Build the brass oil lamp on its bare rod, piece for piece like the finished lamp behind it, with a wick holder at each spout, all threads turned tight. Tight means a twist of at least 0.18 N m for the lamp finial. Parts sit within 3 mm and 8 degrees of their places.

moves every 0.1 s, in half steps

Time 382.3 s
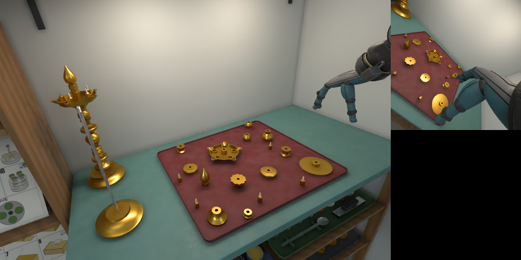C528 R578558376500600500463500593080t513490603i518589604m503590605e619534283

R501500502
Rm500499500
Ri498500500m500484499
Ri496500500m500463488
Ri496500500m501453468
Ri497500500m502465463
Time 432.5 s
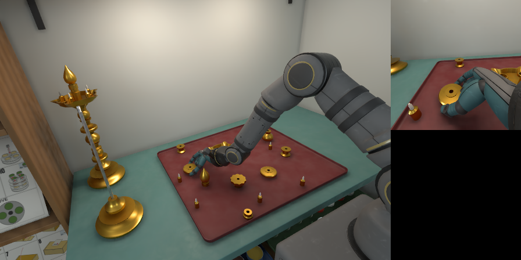C528 R480623413425565491488500599034t513506604i513568605m505537560e554530364

R502496499m500500497
R500474500t501515499i501486498m500500497
R495448498
R482414496t501514499m500500497
R467390491
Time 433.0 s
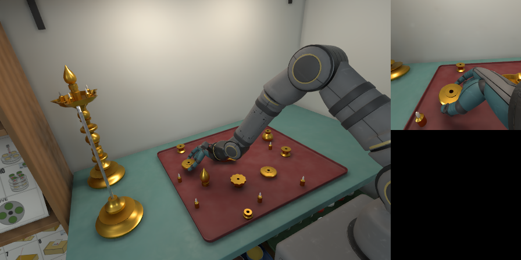C528 R478615413425565491488500599033t512507605i513568605m506537556e555526362

R450376484
R439368481m500500498
R431366479
R427366476
R427366476501498502500m500501498
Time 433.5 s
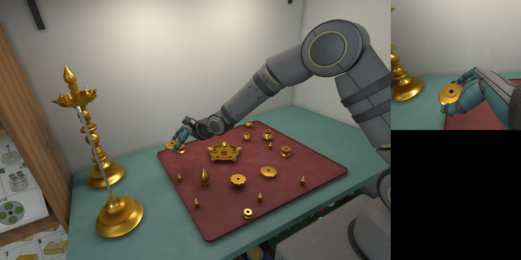C528 R467593410425565491488500599033t512507605i513568605m506537554e556516350

R428368473500496500500
R430368468500492500500
R433368461500490500500
R438368454501488502500
R442370445501486502500
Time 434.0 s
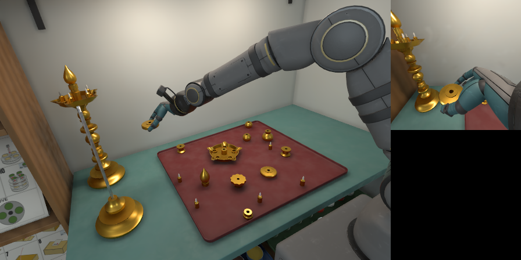C528 R453566402425565487483500598033t512506605i513568605m506538552e554511341

R446374436501482502500
R451376427500480500500
R457382418500478500500
R461384412498476501500
R463386408498474501500
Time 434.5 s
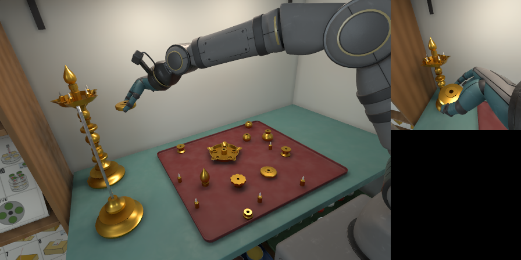C528 R443543387428565477469500595033t512506605i513568605m506538552e555508336

R462392407498474501500
R458410411500476500500
R449434416500478500500
R441460423500484500500
R439482431501490502500
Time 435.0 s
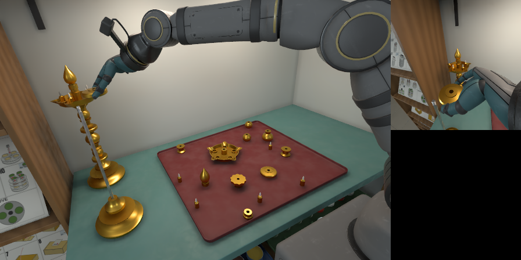C528 R433529370432565466456500590033t512506605i513568605m506538552e552509334

R446500443501494502500
R458512457
R475512475
hold
R498502496
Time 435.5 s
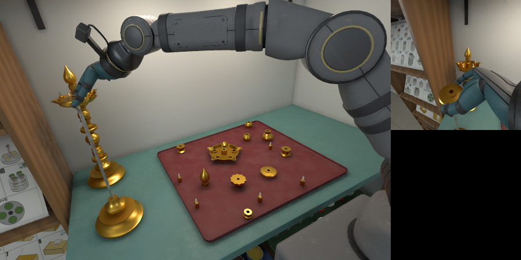C528 R426530363432565465454500589033t512506605i513568605m506538552e546512333

hold
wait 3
R504500503
R504502503
R504504503
R504506503
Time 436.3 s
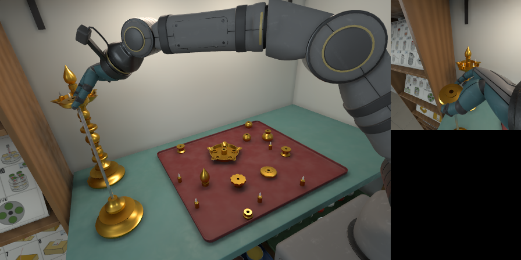C528 R426531363432565465454500589033t512506605i513568605m506538552e546512333

R504506503
R504508503
R503510501
R503512501
R503514501
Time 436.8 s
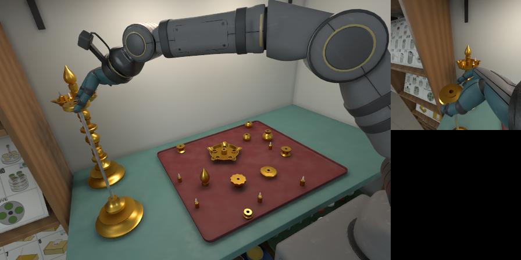C528 R427534363432565465454500589033t512506605i513568605m506538552e546512332

R503514501
R503514501
R504512503
R504508503
hold
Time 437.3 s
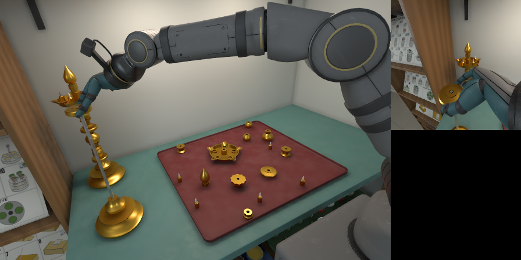C528 R427536363432565465454500589034t513506605i513568605m506538552e547512332

hold
hold
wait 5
R503528501
R503562501
R503602501
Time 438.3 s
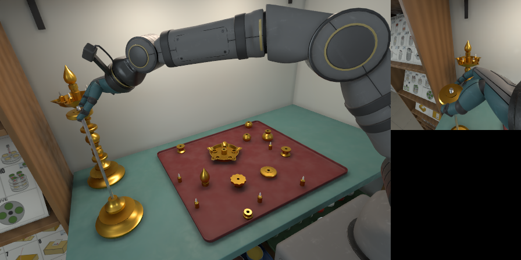C528 R427540363432565465454500589033t513506605i513568605m506538552e547512333

R504628503
R504642503
R503650501
R504652500
R504652500
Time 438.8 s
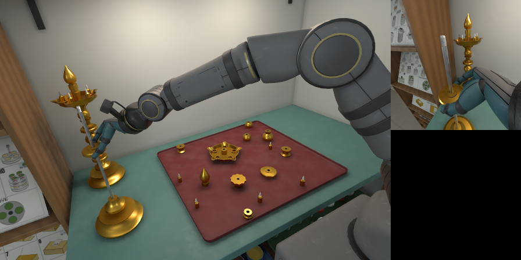C528 R427566363432565465454500589034t512506605i513568605m506538552e543515334

R505652502
R504648503
R503634501e454552507
R503616501e456548504
R503588501
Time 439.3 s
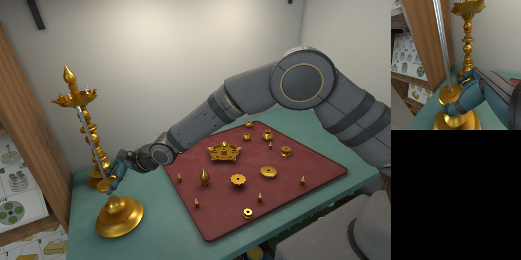C528 R427594364432565465454500589034t512506605i513568605m506538552e535524336

R503562501
R503536501
R503516501
hold
hold
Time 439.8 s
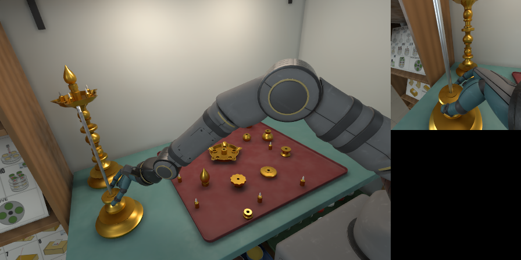C528 R427602363432565465454500589034t512506605i513568605m506538552e532527337

hold
Rt500507500i501493500
Rt499500500i500499500
Rt500499500i500501500
Rt500498500i500501500
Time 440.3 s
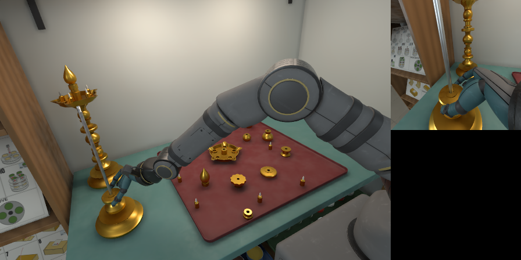C528 R427602363432565465454500589036t512505605i513569605m506538552e532527337

Rt500498500i500502500
Rt500497500i500502500
Rt501496500i500507500m500499504
Rt501498500i500506500m500498506
Rm500499507
Rt500501500m500500505
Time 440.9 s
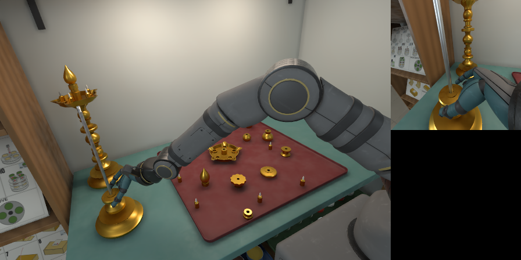C528 R427602363432565465454500589042t513501605i512576605m506536557e532527337

Rm500501504
hold
R510488506
R524468514
R544450530500502500500
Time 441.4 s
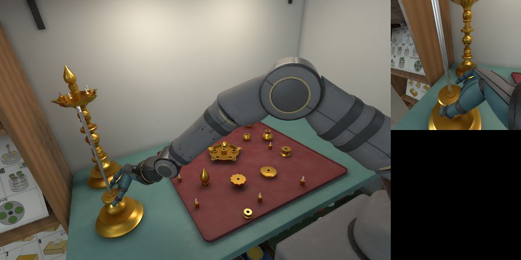C528 R428601364432565465454500589042t513502605i512577605m506537562e533526337

R565438548500504500500
R581444572500512500500
R592462593500520500500
R597480609497528499500
R600492619497534499500
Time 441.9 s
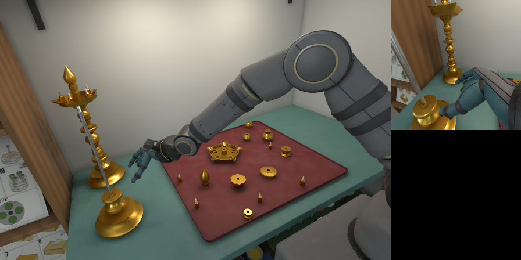C528 R442592377429565472462500593042t513502605i512577605m506537562e544517341

R600498623498538501500
R600500623500538500500
R600500623500540500500
R600500623500540500500
R600502623500542500500
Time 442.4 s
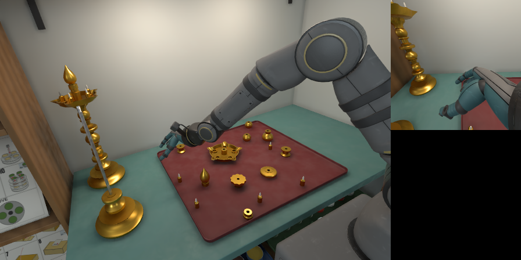C528 R461592401424564490487500599042t513502605i512577605m506537562e549514343

R600502623500544500500e500502500
R602502619500544500500
R606504613500544500500
R613506606502546499500
R621510600502546499500
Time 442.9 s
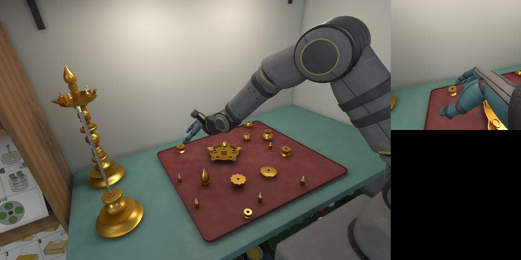C528 R481593424424564511515501599042t513502605i512577605m506537562e550515344

R627512590502546499500
R634516581500546500500
R637518571500548500500
R643522561500548500500
R644524551500548500500
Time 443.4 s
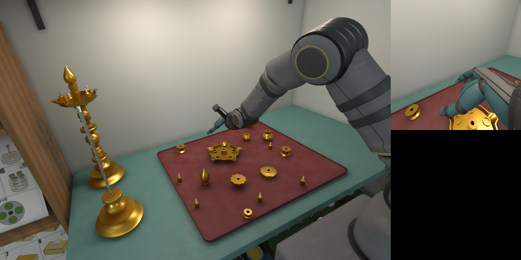C528 R507596440431564534545501589042t513502605i512577605m506537562e549516345

R648526542500548500500e483512502
R648526537500548500500e480516504
R649528534500550500500e477522508
R638540536500548500500e478532521
R617556538502542499500
